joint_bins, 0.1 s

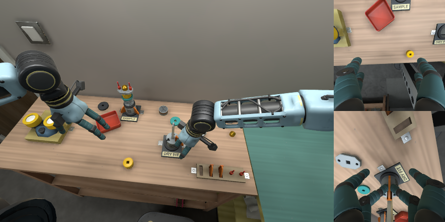R joints 91 23 -116 107 79 -56 -65, 404 -13 922, 8 15 -99, -89 46 0, 81, tips 18 -49 131, 19 49 131, -19 7 127, -19 -8 128. L joints 104 88 -103 134 91 -90 136, 340 311 1059, 0 0 -100, 0 -100 0, 112, tips 19 66 131, 19 -66 131, -19 -66 131, -19 66 131. Torso joints 790. Base. Camera 127 13 1482, 60 9 -79, 15 -99 0

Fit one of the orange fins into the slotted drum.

125 126 126 125 124 131 128 185 128 128 128 128 128 128 128 128 128 128 128 128 128 128 128 128 128 128 128 255 128 128 128 128 128 128 128 128 128 128 128 128 128 128 128 128
